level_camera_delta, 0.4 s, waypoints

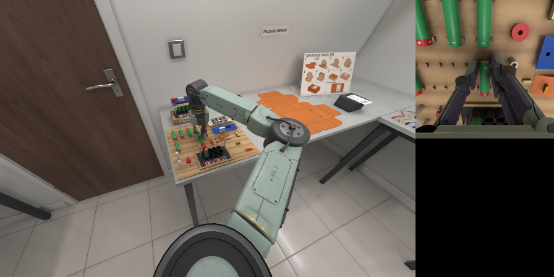R -41 491 530, 0 100 0, 93 0 36, 21. Base. Head 4 44. Camera 518, 0 70 72, 100 0 0

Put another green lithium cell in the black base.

R500501500500500501488 B500500500 E499500
